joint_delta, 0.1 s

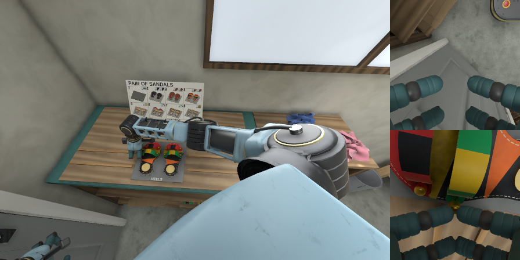R joints 50 3 -57 45 47 -69 -115, 571 -38 906, 11 18 -98, -85 53 1, 2, tips 19 -9 109, 19 9 109, -19 6 109, -19 -6 109. L joints -19 8 13 128 13 -101 -6, 343 316 961, 17 0 -98, -98 0 -17, 22, tips 19 19 109, 19 -19 109, -19 -19 109, -19 19 109. Torso joints 873. Base. Head -40 53. Camera 110 -47 1565, 46 -39 -80, -64 -77 0

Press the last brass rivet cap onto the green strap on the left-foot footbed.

R497493499480499515491498t500503498i500496497m500496497r500504497 L500500500500500500500499t500500500i500499500m500500500r500500500 B500500500 E500500
